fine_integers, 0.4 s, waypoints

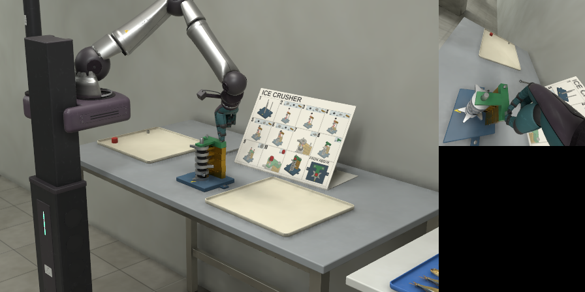R 375 -285 164, -1 0 -100, 51 86 0, 1, tips 14 35 124, 16 58 125, 7 45 63, -10 43 56, -22 42 51. Base. Camera -1142 -1862 813, 66 69 -30, 72 -69 0
37452,-28535,16409,-8305,-30247,42,117,1428,3542,12401,1590,5798,12510,657,4520,6280,-1038,4265,5588,-2188,4174,5096,0,0,0

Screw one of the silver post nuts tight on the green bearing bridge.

37398,-28479,16446,-21243,-23187,86,0,1738,4827,12004,1786,4688,12106,652,4519,6334,-1064,4257,5610,-2115,4094,5163,-4,-5,0
